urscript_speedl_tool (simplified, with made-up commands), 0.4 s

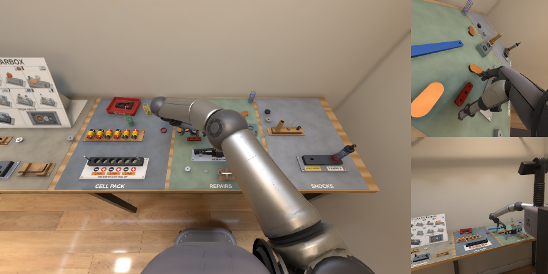R -53 571 404, 1 100 0, 100 -1 0, 81, tips 13 -9 104, 20 87 105, 5 87 106, -8 34 55. Base. Head 0 56. Camera 618, 0 83 56, 100 0 0

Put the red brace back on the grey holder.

speedl(in_tool([0.002, 0.003, 0.041, 0.00, 0.00, 0.00]), a=5)
rq_move(6)
set_thumb([0.000, 0.000, 0.000])
set_index([0.000, -0.003, 0.001])
set_middle([0.000, 0.000, 0.000])
set_ring([0.000, 0.000, 0.000])
set_base([0.000, 0.000, 0.000])
set_head([0.00, 0.00])
